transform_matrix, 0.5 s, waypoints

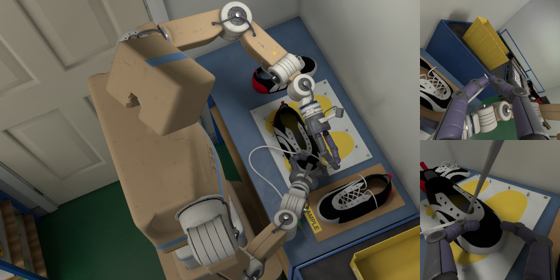R 424 -30 43, 62 64 -46, 66 -74 -13, 34, tips 0 -25 129, 0 25 130. L 418 -152 293, 0 -95 -30, -59 -24 77, 0, tips 0 5 147, 0 -9 148. Base. Camera 51 -580 1660, 5 43 -90, 92 -37 -12
right matrix: 0.420 0.661 0.622 0.424 0.224 -0.739 0.635 -0.030 0.879 -0.128 -0.459 0.043; gripper: 0.034; thumb: 0.000 -0.025 0.129; index: 0.000 0.025 0.130
left matrix: 0.807 -0.590 -0.004 0.418 -0.182 -0.243 -0.953 -0.152 0.561 0.770 -0.303 0.293; gripper: 0.000; thumb: 0.000 0.005 0.147; index: 0.000 -0.009 0.148
base: 0.000 0.000 0.000

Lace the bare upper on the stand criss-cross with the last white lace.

right matrix: 0.419 0.661 0.622 0.424 0.226 -0.740 0.634 -0.029 0.879 -0.125 -0.459 0.042; gripper: 0.036; thumb: 0.000 -0.027 0.131
left matrix: 0.808 -0.590 -0.003 0.417 -0.181 -0.242 -0.953 -0.178 0.561 0.771 -0.302 0.340; thumb: 0.000 -0.009 0.141; index: 0.000 0.010 0.139
